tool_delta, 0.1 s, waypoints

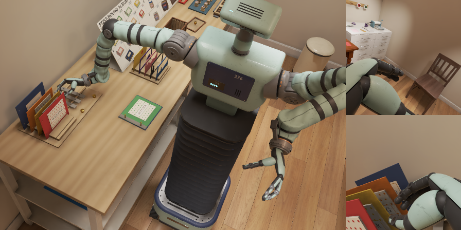R -380 1212 1094, -40 26 -88, -92 -8 39, 17, tips 13 25 104, 20 54 106, 5 55 105. L 329 824 467, -81 44 -38, -46 -9 88, 81, tips 13 10 103, 18 -89 104, 3 -89 105. Base. Camera 1322, 9 76 64, 99 -11 0

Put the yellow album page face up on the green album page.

R500497547501500500501t500500500i500501499m500500500 L500499500500500500500 B500500500
